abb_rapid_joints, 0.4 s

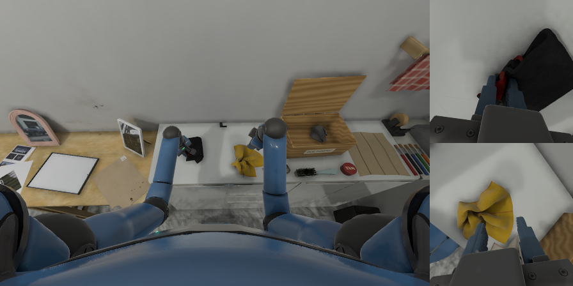R joints -3 6 122 5 -107 -54, 509 -176 189, 36 9 -93, 81 -52 26, 47. L joints -4 12 85 7 -90 50, 540 159 24, 13 -13 -98, 70 -69 18, 19. Torso joints 717. Base. Head 0 58. Camera 99 0 832, 53 0 -85, 0 -100 0
T_ROB_R: MoveAbsJ [-3.0,6.3,122.0,4.5,-106.8,-54.3], vmax, fine, tool0;
T_ROB_R: g_MoveTo 46.7;
T_ROB_L: MoveAbsJ [-3.7,12.3,85.3,7.0,-89.9,49.5], vmax, fine, tool0;
T_ROB_L: g_MoveTo 18.8;
Set_torso [717.3];
Set_base [0.0,0.0,0.0];
Set_head [0.1,57.9];

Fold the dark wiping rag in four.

T_ROB_L: MoveAbsJ [-3.9,12.4,85.8,6.4,-90.5,49.8], vmax, fine, tool0;
T_ROB_L: g_MoveTo 43.8;
Set_base [0.0,-0.1,0.0];
